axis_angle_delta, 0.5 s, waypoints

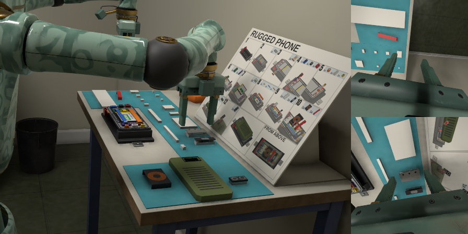R 601 -113 40, 0 0 -100, 100 1 0, 68. L 502 291 112, 0 0 -100, 11 99 0, 58. Base. Camera 167 -1055 403, 35 88 -33, 94 -34 10

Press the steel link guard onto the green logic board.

right position: 0.0 0.0 -1.4; rotation: -0.04 -0.97 -0.24 0.1
left position: 0.0 0.0 0.0
base: 0.0 0.0 0.0
